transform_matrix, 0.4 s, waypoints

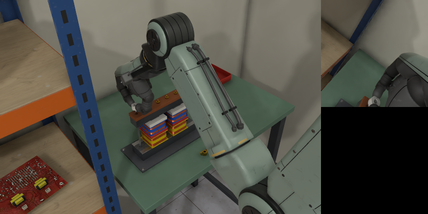R 592 88 965, 0 0 -100, 98 20 0, 4, tips 22 39 128, 24 70 131, 8 54 76, -13 52 68. Base. Camera 2 288 1440, 72 -33 -61, -45 -89 -6
matrix: -0.197 0.980 0.003 0.592 0.980 0.197 -0.002 0.088 -0.003 0.002 -1.000 0.965; gripper: 0.004; thumb: 0.022 0.039 0.128; index: 0.024 0.070 0.131; middle: 0.008 0.054 0.076; ring: -0.013 0.052 0.068
base: 0.000 0.000 0.000

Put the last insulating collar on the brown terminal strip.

matrix: -0.197 0.980 0.003 0.592 0.980 0.197 -0.002 0.088 -0.003 0.002 -1.000 0.961; gripper: 0.000; thumb: 0.023 0.043 0.127; index: 0.025 0.064 0.128; middle: 0.008 0.053 0.077
